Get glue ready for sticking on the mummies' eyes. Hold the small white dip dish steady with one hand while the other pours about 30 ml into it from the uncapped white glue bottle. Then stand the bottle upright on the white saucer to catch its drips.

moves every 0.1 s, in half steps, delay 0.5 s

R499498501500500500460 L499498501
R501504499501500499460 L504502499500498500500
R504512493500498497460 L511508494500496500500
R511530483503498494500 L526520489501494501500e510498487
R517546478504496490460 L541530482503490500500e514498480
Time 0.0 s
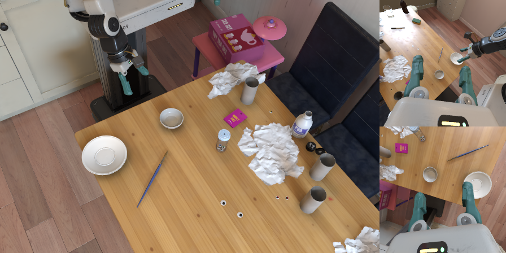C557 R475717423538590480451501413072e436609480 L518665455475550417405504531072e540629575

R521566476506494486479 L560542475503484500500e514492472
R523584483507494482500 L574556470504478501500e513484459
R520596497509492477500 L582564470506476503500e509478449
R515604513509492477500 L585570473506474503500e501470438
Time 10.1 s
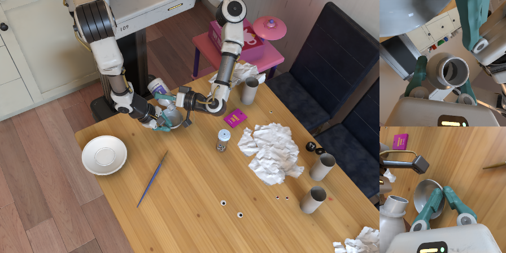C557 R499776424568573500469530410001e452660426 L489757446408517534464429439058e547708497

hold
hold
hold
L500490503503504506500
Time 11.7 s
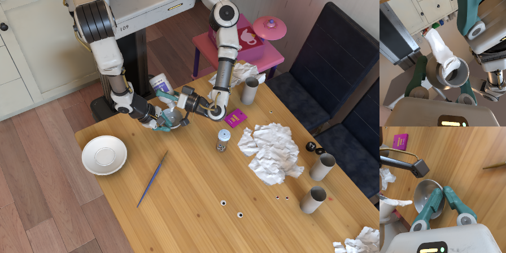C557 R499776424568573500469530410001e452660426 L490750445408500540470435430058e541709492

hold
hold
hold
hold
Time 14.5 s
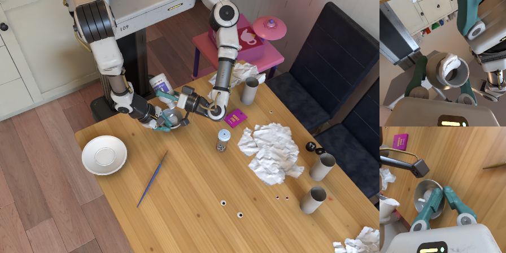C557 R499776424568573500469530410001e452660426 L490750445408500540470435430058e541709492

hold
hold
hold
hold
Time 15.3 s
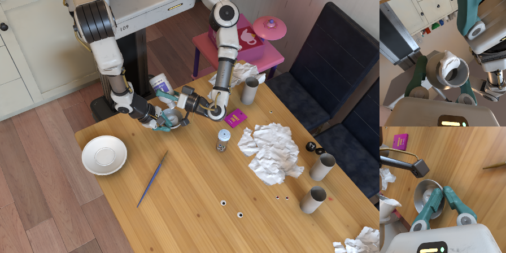C557 R499776424568573500469530410001e452660426 L490750445408500540470435430058e541709492

hold
hold
hold
hold
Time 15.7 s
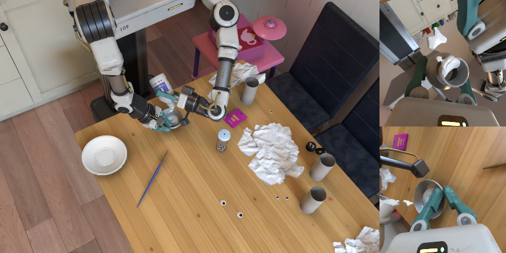C557 R499776424568573500469530410001e452660426 L490750445408500540470435430058e541709492

hold
hold
hold
hold
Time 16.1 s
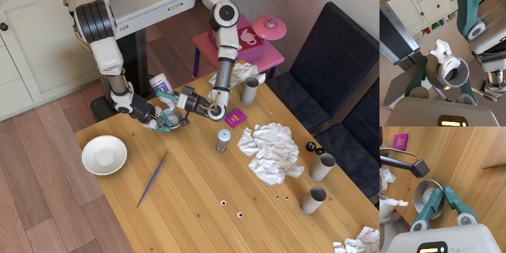C557 R499776424568573500469530410001e452660426 L490750445408500540470435430058e541709492

hold
hold
hold
hold
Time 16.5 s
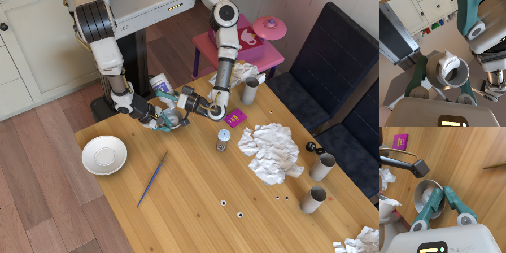C557 R499776424568573500469530410001e452660426 L490750445408500540470435430058e541709492

hold
hold
hold
hold
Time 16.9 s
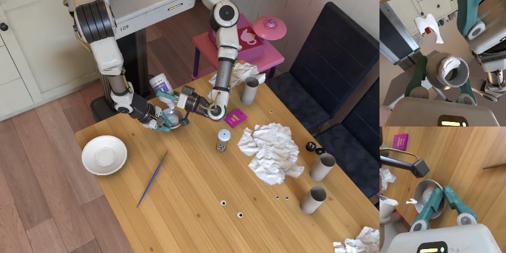C557 R499776424568573500469530410001e452660426 L490750445408500540470435430058e541709492

hold
hold
hold
hold
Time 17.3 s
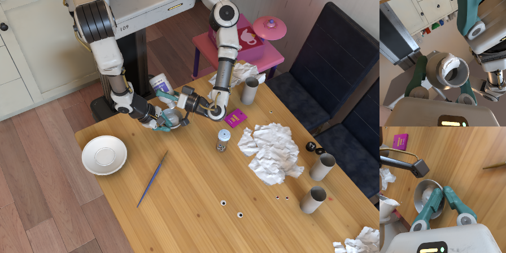C557 R499776424568573500469530410001e452660426 L490750445408500540470435430058e541709492

hold
hold
hold
hold
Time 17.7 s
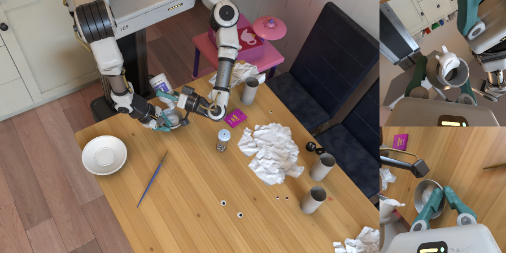C557 R499776424568573500469530410001e452660426 L490750445408500540470435430058e541709492

hold
hold
hold
hold
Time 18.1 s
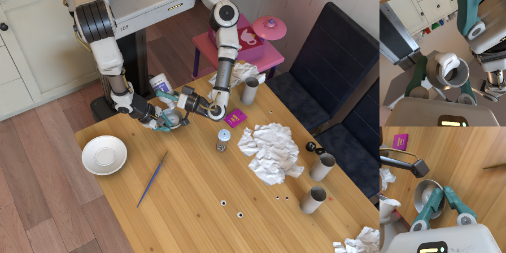C557 R499776424568573500469530410001e452660426 L490750445408500540470435430058e541709492

hold
hold
hold
hold
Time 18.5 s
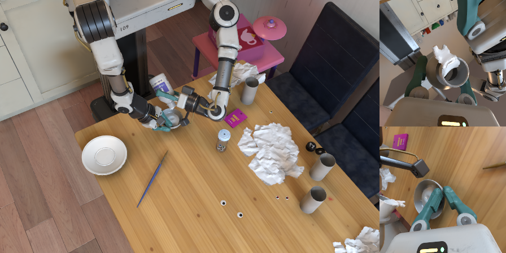C557 R499776424568573500469530410001e452660426 L490750445408500540470435430058e541709492

hold
hold
hold
hold
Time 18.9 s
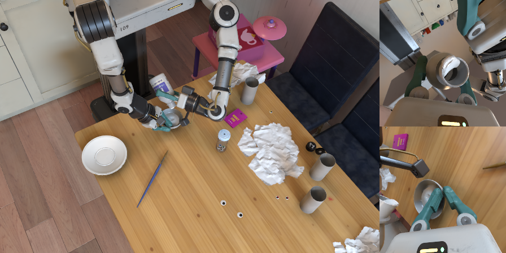C557 R499776424568573500469530410001e452660426 L490750445408500540470435430058e541709492

hold
hold
hold
hold
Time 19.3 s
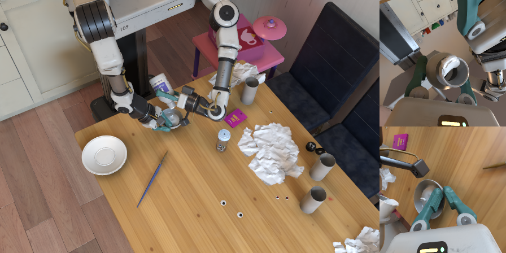C557 R499776424568573500469530410001e452660426 L490750445408500540470435430058e541709492

hold
hold
L499506507493500496500
L497518508485502490500
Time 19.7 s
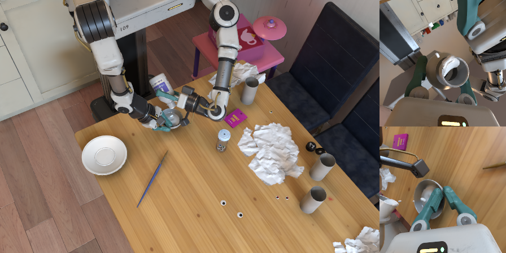C557 R499776424568573500469530410001e452660426 L490750445408500540470435430058e541709492

L496534513472504483500
L494548514462506476500e520498517
L494550514454504470500e532502530
L496542510451502467500e541496536
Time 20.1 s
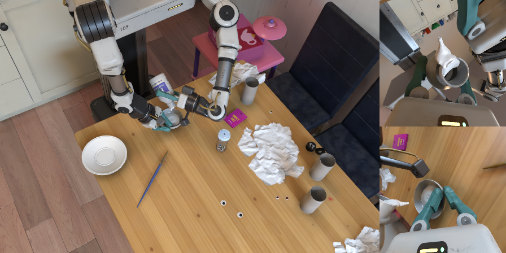C557 R499776424568573500469530410001e452660426 L490750445408500540470435430058e541709492

L497530506454500467500
L499520504458498471500
L500514503466500477500
L501508501473500481500
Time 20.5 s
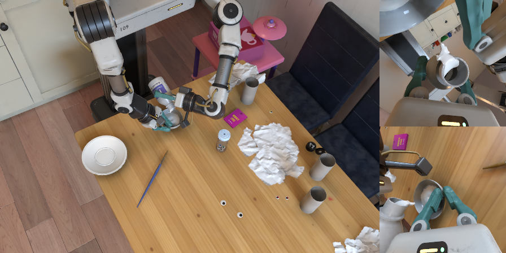C557 R499776424568573501469530410001e452660426 L489759447411521540458426447058e544708494

L503506500479500484500
L503502500482500487500
L500502500485500490500
L501502499485500490500
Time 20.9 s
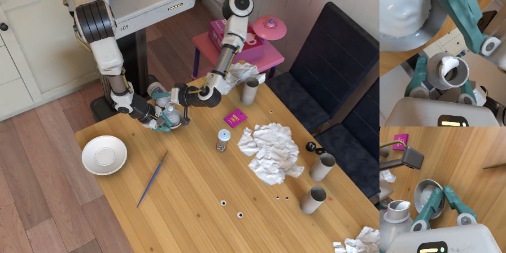C557 R499776424568573501469530410001e452660426 L488765448418549530443424469058e553706501

L501500499489500491500
L501498501492500494500
hold
hold
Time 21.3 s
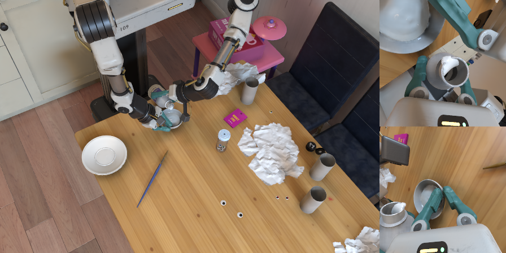C557 R499776424568573501469530410001e452660426 L489767448425564519433427483058e557702503

hold
hold
hold
hold
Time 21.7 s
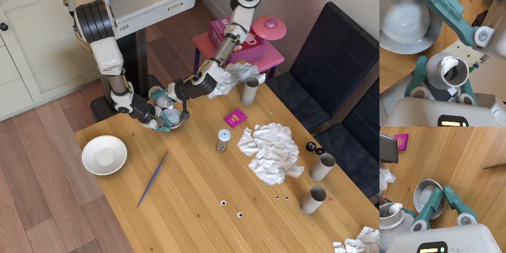C557 R499776424568573500469530410001e452660426 L489767447429569514430430489058e558700504

hold
hold
hold
R500498503500500500518
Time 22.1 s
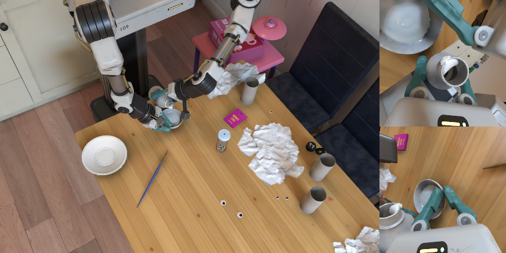C557 R499776424568573500469530410001e452660426 L489767447429569514430430489058e559700504

L499494501497500497500
L500490503493502496500
L501482504486508494500
L503474506479510493500
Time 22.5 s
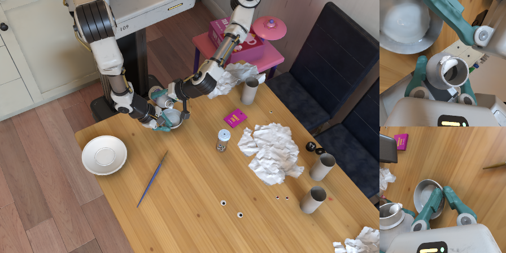C557 R499776424568573500469530410001e452660426 L489767447429569514430430489058e559700504

L501466507472514488500
L501458507466516485500
L501454510463518483500
L501456510465518484500
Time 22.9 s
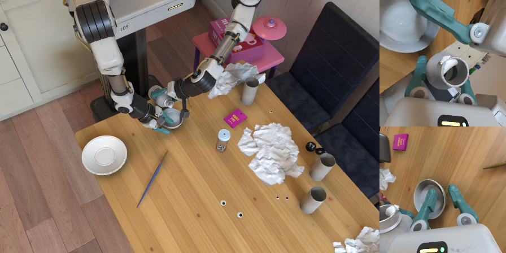C557 R499776425568573501469530410024e452660426 L489766447431571513428431492058e559698504

Re468506490 L500472506477512491500
R499500501e437516481
Re415522479 L499496501
Re411528483
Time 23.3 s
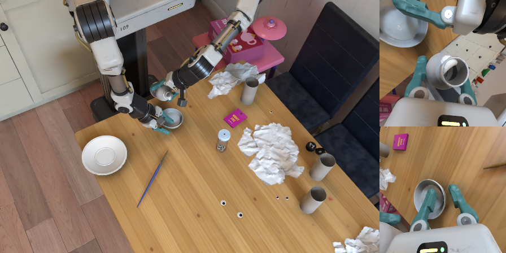C557 R499776425568573501469530410024e452660426 L490759449438579503422439514058e563691507

Re414532489
Re422534495
Re428536501
Re439532504 L500496503497502497500
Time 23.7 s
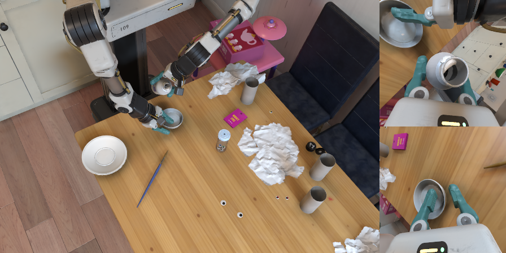C557 R499776425568573500469529410024e446662424 L490754449443582497421446528058e565684509

R494492503 L501480504485508493500
R489486503 L501462504470514487500
R480478503 L497456503465518484500
R470470498 L492458497463518485500
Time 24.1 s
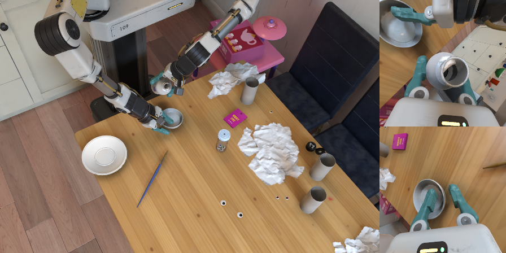C557 R499776424568573500469529410024e429668421 L490754449443582497421446528058e565684509

R453464492 L480470483468516487500
R437464487501498501500 L468480464472512488500
R421464474501496501500e327566586 L451492444476510493500
R410466462500496500500e335588611 L437502430479510496500
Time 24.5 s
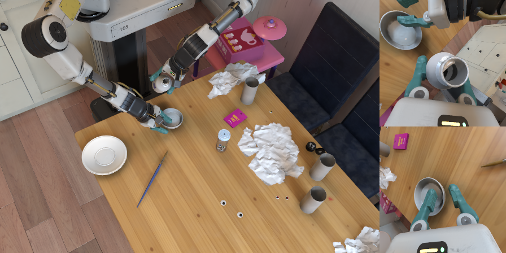C557 R497775425568573501469530410024e420671422 L490749450448585489420456540058e566680510

R400468455499494499500e373576616 L427510417483508497500
R397472452500492497500e421548594 L426514413484506498500
R397474449501492499500e450530572 L427518412484506498500
R397474449501492499500 L427516412482506498500
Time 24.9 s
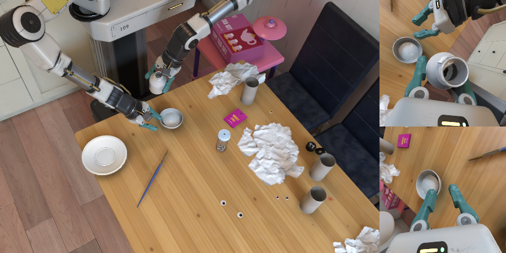C557 R487767422568574501470530409024e405668427 L485744444454585475422474557058e565672507

R394476449500492500500 L426516410482506498500
R394474449500494500500 L426516413484506498500
R394474449500494500500 L434522421484504498500
R396474451500492500500 L443528433484504498500
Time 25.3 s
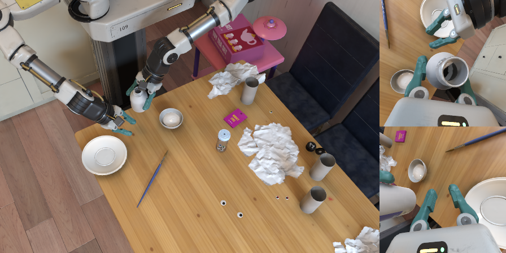C557 R465761412568573504474529408024e378682449 L470746427454583468425483564058e553676492

R399476451500492500500 L457534447487504498500
R403476452500494500500 L466538460490504498500
R418478460500494500500 L480538474492502500500
R435482468 L489536486494500500500
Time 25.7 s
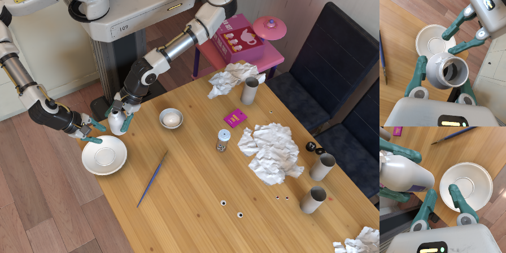C557 R443756401568573507478529407024e372685459 L454751408453580462429491569058e536683479

R456488478501496501500 L496526493497500500500
R470492487 L499516499
R487494496 L501506501
L500502503
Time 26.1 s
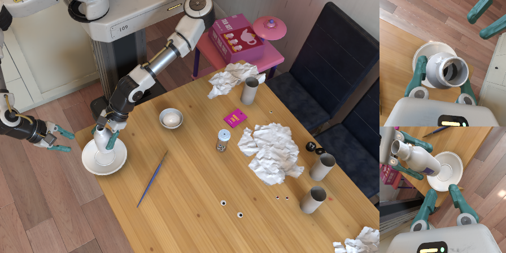C557 R422751391568573510483529406024e372685459 L445758397453577457431498572058e520691475

R501498501
hold
L503498503497500500500
hold
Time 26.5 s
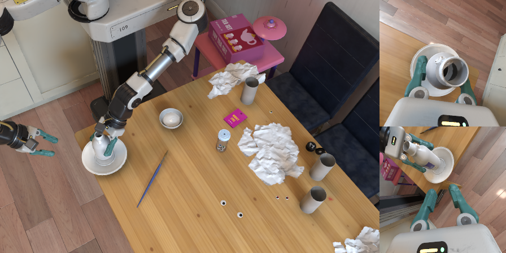C557 R413749386567573512485530406024e374685455 L444763395453576456431499573058e515695475

L501496504
hold
hold
hold
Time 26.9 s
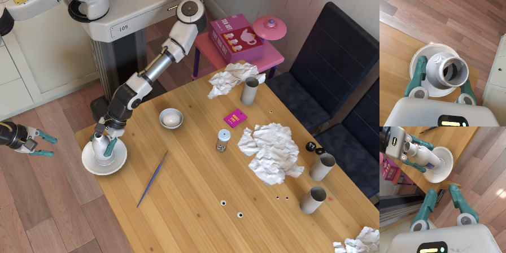C557 R413749386567573512485530406024e374685455 L443764395453576456431499573058e514695475

hold
hold
hold
hold
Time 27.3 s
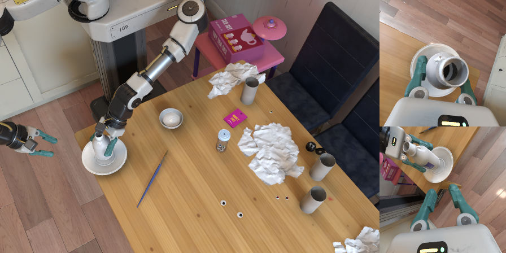C557 R413749386567573512485530406024e374685455 L444763395453576455431500573058e515695475

hold
hold
hold
hold
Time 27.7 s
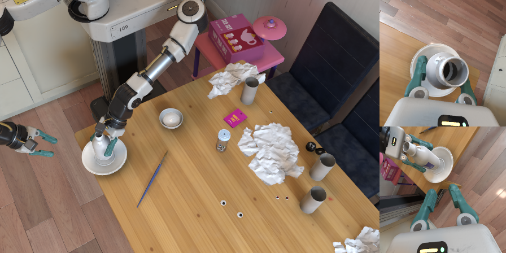C557 R413749386567573512485530406024e374685455 L444763395453576455431500573058e515695475

hold
hold
hold
hold
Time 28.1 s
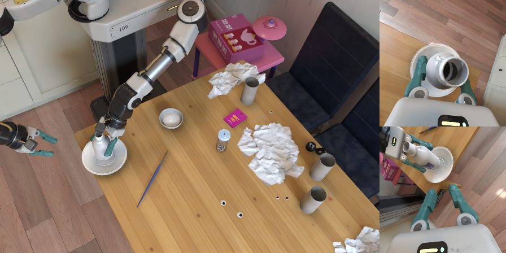C557 R413749386567573512485530406024e374685455 L444763395453576455431500573058e515695475

hold
L500500503
L500506503
L501514504
